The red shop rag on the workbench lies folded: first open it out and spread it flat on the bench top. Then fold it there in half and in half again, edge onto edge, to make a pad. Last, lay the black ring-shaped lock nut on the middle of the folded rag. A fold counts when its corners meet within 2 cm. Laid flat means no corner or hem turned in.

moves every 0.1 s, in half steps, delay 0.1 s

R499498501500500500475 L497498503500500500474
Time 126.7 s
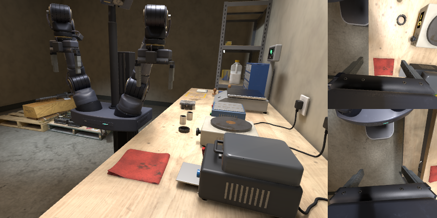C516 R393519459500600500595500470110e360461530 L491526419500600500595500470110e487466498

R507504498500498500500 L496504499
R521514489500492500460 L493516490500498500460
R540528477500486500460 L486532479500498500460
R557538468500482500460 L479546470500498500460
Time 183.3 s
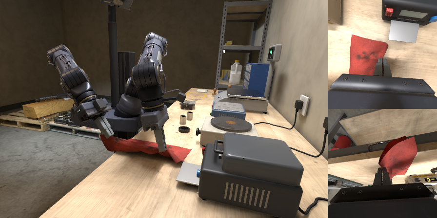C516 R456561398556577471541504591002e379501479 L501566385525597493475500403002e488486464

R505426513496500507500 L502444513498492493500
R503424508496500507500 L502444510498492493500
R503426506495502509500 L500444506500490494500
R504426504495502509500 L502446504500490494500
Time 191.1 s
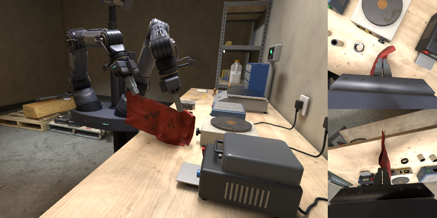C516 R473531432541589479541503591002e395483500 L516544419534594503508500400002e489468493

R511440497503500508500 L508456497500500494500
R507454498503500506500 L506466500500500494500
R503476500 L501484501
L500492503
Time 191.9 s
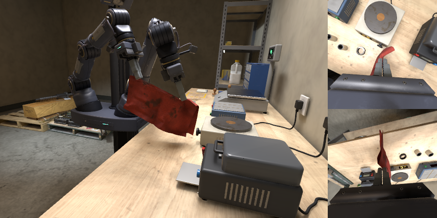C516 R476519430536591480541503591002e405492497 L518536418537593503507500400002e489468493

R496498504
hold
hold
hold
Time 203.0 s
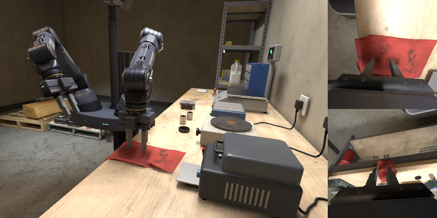C516 R418552413546586481538500593029e356482493 L477577396500600500594500466042e483483466

L500514503
hold
L499504501500500500490
L500502503500500500490
L500502503500500500490
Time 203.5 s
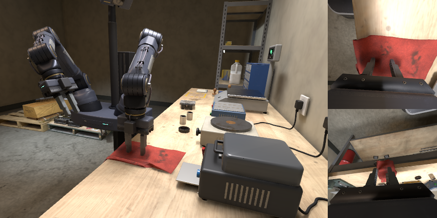C516 R418552414546586481538500593029e356482493 L477579396501600500594500466042e483483465

hold
L497502503500500500490
L497502503499500501490
L499502504499500501490
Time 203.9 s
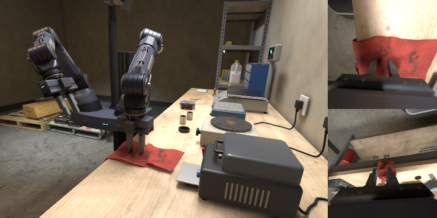C516 R418552413546586481538500593029e356482493 L477579396501600500594499465024e483483465

L499502504500500500490
L499502504501500501490
L499502501501500501493
L499502501500500500495
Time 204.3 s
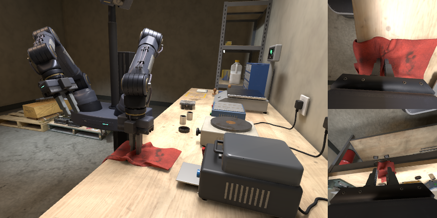C516 R418552413546586481538500593029e356482493 L477579396500600500594500465005e483483465

hold
hold
hold
L499502504500500500490
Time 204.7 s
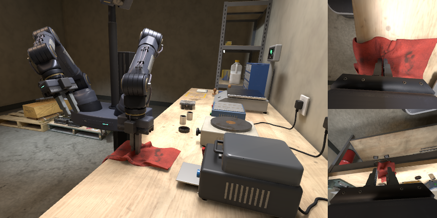C516 R418552413546586481538500593029e356482493 L477579396500600500594500465004e483483465

hold
hold
hold
L497486503
L493468505
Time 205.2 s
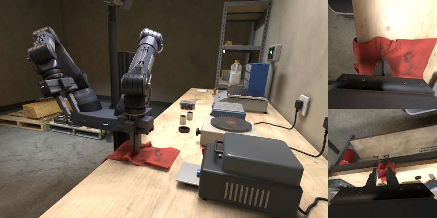C516 R418552413546586481538500593029e356482493 L477578396500600500594500465003e483483466

L490448505
L489440506
L490444505
L493458505
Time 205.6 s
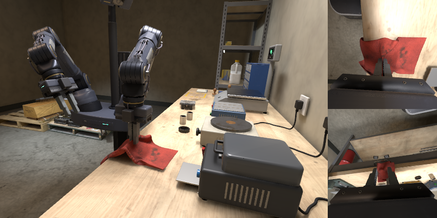C516 R418552414547586481538500593029e356482493 L475567396500600500594499465003e482479469

L494476503
hold
hold
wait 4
L496480504
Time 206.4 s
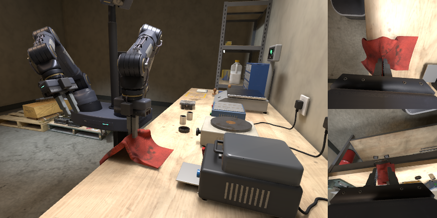C516 R418552413546586481538500593029e356482493 L475564396500600500594500465003e482479470

L492458509
L486436515
L481426521
L474422525
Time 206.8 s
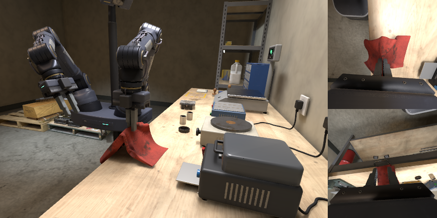C516 R418552413546586481538500593029e356482493 L473554398500600500594499465003e481475475

L473426529
L477442525
L482460519
L492478512
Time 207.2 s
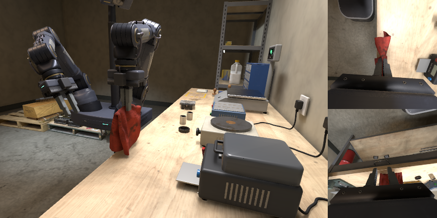C516 R418552414547586481538500593029e356482493 L468542403500600499594499465003e481472480

hold
hold
hold
L497498503
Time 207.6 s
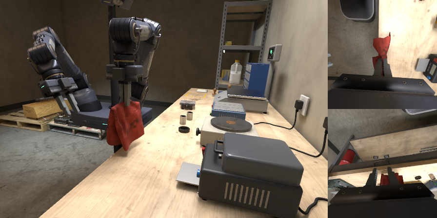C516 R418552413546586481538500593029e356482493 L468539404500600500594500465003e481471481

hold
hold
hold
hold
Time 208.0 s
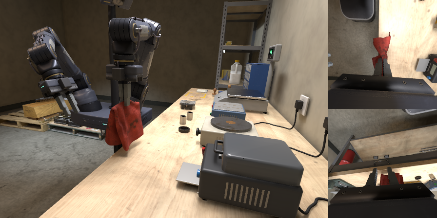C516 R418552413546586481538500593029e356482493 L467539404500600500594500465003e481471481

hold
hold
hold
hold
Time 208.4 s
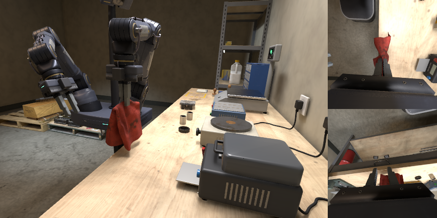C516 R418552413546586481538500593029e356482493 L467539404500600500594500465003e481471481

hold
hold
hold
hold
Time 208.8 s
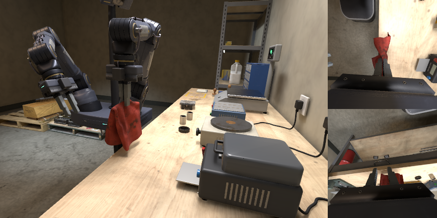C516 R418552413546586481538500593029e356482493 L467539404500600500594500465003e481471481

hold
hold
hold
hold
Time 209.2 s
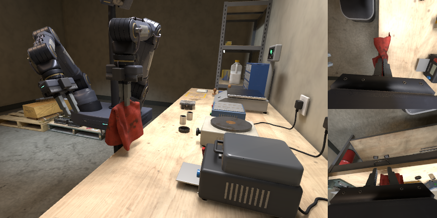C516 R418552413546586481538500593029e356482493 L467539404500600500594500465003e481471481

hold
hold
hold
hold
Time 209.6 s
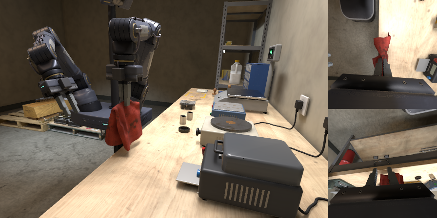C516 R418552413546586481538500593029e356482493 L467539404500600500594500465003e481471481

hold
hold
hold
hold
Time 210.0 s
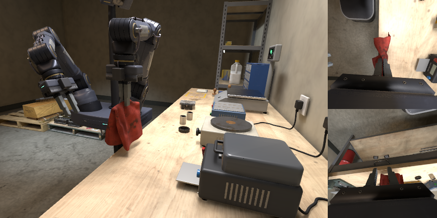C516 R418552413546586481538500593029e356482493 L467539404500600500594500465003e481471481

L501500523
L503506541
L513522539
L525540523
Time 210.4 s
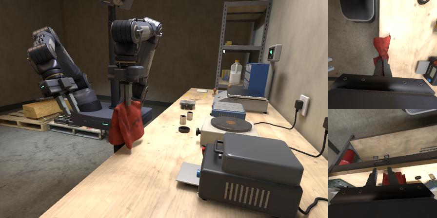C516 R418552414547586481538500593029e356482493 L469541410500600499594499465003e482469486

L550546500
L570542483
L574548479
L567560480
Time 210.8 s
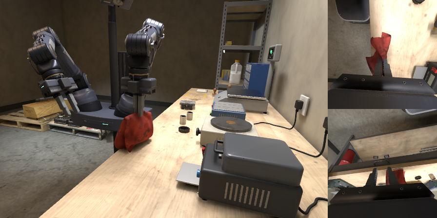C516 R418552413546586481538500593029e356482493 L480550408500600500594500465003e484470484

L567568480
L567568480
L566568482
L563564482
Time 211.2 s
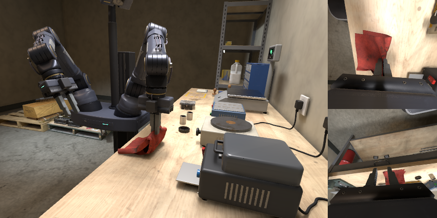C516 R418552413546586481538500593029e356482493 L495565403500600500594500465003e487476477

L557554485
L548538487
L542522490
L534506490
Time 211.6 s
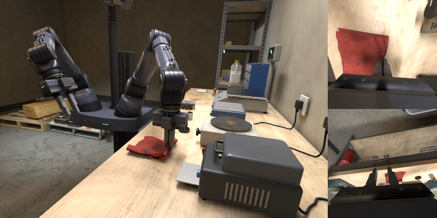C516 R418552413546586481538500593029e356482493 L508577399500600500594500465003e492484469

L520498496
L504498501
hold
hold
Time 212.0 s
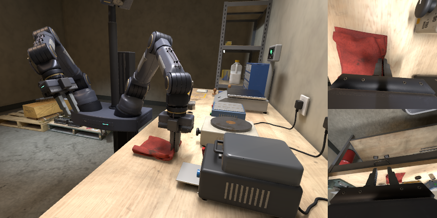C516 R418552413546586481538500593029e356482493 L511577398500600500594500465003e493485468

hold
R500498503500500500496 L499498501500500500521
hold
R497498503
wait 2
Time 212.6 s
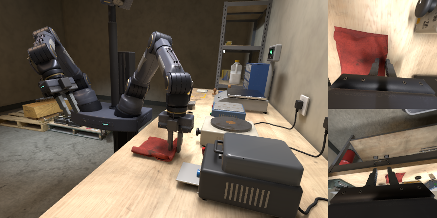C516 R418552413546587481538500593029e356482493 L511577398500600500594500465024e493486468

hold
R500498503500502500500 L499496504
R502498507500506500500 L499486504
R502498513501512501500 L499476501
R504498520504522501500 L497462503
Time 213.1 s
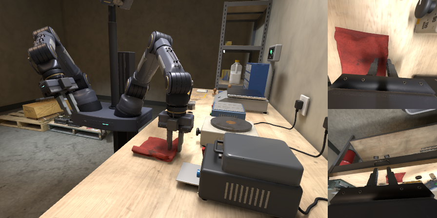C516 R418552414546587481540500592025e356482493 L511576399500600500594500465024e493485468

R507500525507528501500 L495456506
R514500529507532501500 L488458513
R521502530507534501500 L478468521
R528506531507534501500 L470478529
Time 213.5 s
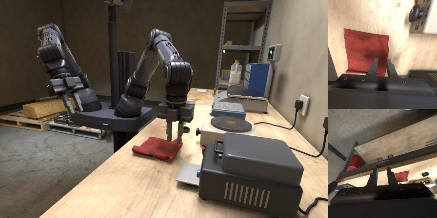C516 R421552419540588475559496580025e361475500 L509567400500600500594500465024e492481473

R529508530507534501500 L465486535
R532508530507534501500 L460488537500502500500
R532506530507534501500 L459488538
R531508531507532501500 L459488538
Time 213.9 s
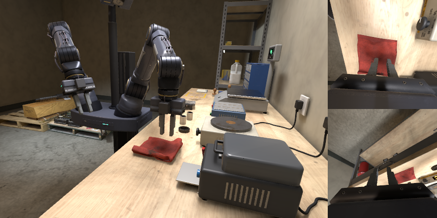C516 R428554425532590471578492562025e371472505 L501564407500600500594500465024e490475480

R532508530507534501500 L459490538500502500500
R531508529506532503500 L462490535
R529506527506528503500 L467490532
R521504522504522501500 L473492526
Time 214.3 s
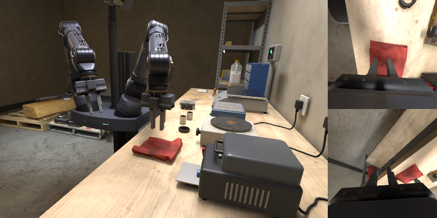C516 R434556430525592468590491543025e379471509 L494563414501600500593499464024e488471485

R513502515503516500500 L479492519
R505500510503508500500 L489496509
L496498504
hold
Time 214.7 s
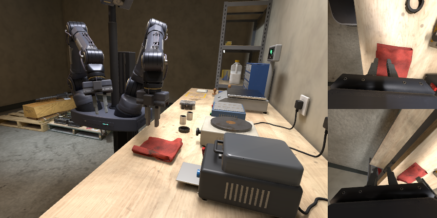C516 R437556433520593468594490532025e385471512 L490562417500600500593500464024e488470489

R499500501
L499500504
L500512506
L502526510
L502542513
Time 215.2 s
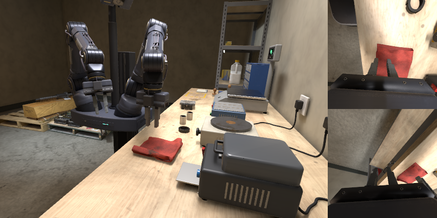C516 R437556433520593469594490532025e385471511 L490563418500600500593500464024e488470488

L502554515500498500500
L502550513
L502538510
L500528506
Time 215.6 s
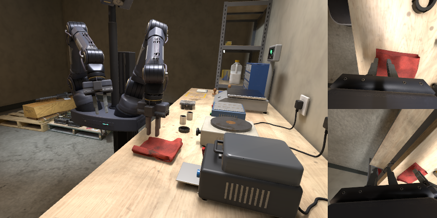C516 R438556433520593469594490532025e385471511 L491574420500600500594500465024e488472485

L499522504
L499510501
L499502501
hold
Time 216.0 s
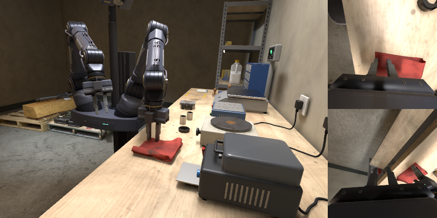C516 R437556433520593469594490532025e385471511 L491578421500600500594500465024e488472483

L499500501500500500490
L499500501500500500490
L497500503500500500490
L497500503500500500490
L497500503500500500493
